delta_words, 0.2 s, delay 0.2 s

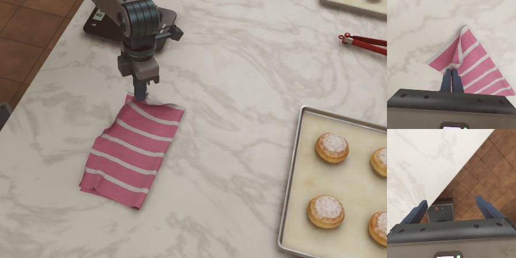R -451 806 354, 0 100 0, -86 0 -51, 110. L -28 923 856, 4 100 -5, 42 -7 -90, 2. Camera 990, 8 77 63, 99 -10 0

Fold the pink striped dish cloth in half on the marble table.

R right 0 tipaway 0 L left 20 down 44 away 33 tipaway 3 ccw 23 tipleft 2 open 1
